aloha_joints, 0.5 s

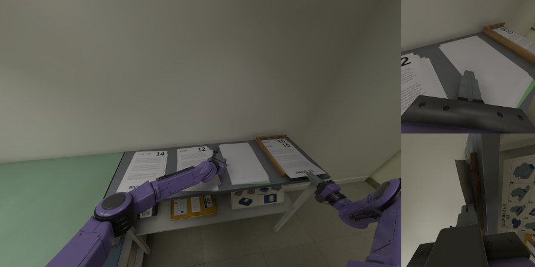R joints 106 59 -17 71 -93 92 88, 493 -657 906, 100 3 -7, -7 -1 -100, 2. L joints 71 -4 86 59 23 28 45, 632 -220 932, 62 -64 -46, -72 -69 0, 0. Torso joints 779. Base. Camera 137 -13 1511, 80 -12 -59, -15 -99 0
[1.247, -0.065, 1.506, 1.038, 0.395, 0.491, 0.782, 0.00, 1.843, 1.037, -0.292, 1.235, -1.626, 1.601, 1.543, 0.02, 0.779, 0.000, 0.000, 0.000]

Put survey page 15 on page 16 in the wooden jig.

[1.247, -0.066, 1.505, 1.035, 0.398, 0.489, 0.781, 0.00, 1.784, 1.000, -0.232, 1.182, -1.576, 1.555, 1.583, 0.00, 0.779, 0.000, 0.000, 0.000]
